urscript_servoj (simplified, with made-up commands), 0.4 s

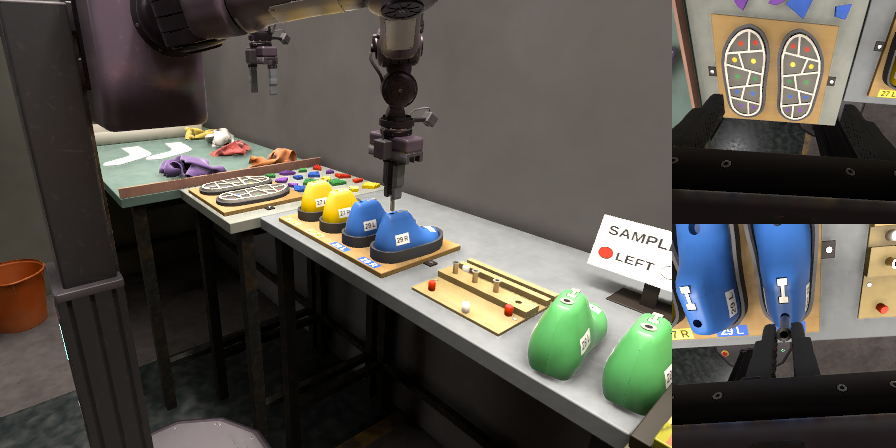R joints 104 55 -117 108 -71 3 -39, 453 -256 158, 1 3 -100, 1 -100 -3, 13. L joints 143 51 -143 98 -79 29 124, 482 358 328, 0 0 -100, 0 -100 0, 110. Torso joints 869. Base. Camera -178 -926 430, 55 76 -35, 81 -59 0
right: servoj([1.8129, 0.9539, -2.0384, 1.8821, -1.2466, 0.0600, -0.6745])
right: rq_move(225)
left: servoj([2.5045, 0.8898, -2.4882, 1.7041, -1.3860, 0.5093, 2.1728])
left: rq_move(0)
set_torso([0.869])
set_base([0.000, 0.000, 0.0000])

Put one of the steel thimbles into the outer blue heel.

right: servoj([1.7885, 0.9551, -2.0440, 1.8709, -1.2196, 0.0475, -0.6863])
right: rq_move(255)
set_base([0.000, 0.000, 0.0001])
